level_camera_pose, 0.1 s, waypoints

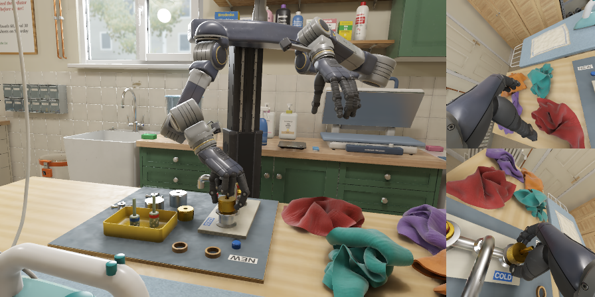R 17 269 729, 0 100 0, 88 0 -48, 49, tips 15 15 124, 24 79 125, 7 79 125, -10 40 65, -22 39 58. L 267 42 783, 0 100 0, -28 0 96, 96, tips 15 12 123, 21 -106 124, 4 -106 125, -13 -107 122, -28 -104 102. Base. Camera 352, 0 18 98, 100 -3 0
R504567432500600500588500452049t500500500i500500500m500500500r500500500l500500500 L567511446500600500472500596096t500500500i500500500m500500500r500500500l500500500 B500500500

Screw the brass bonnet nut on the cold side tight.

R504567432500600500599500515040t500507500i500493500m500493500r500500502l500500501 L567510446500600500472500596096
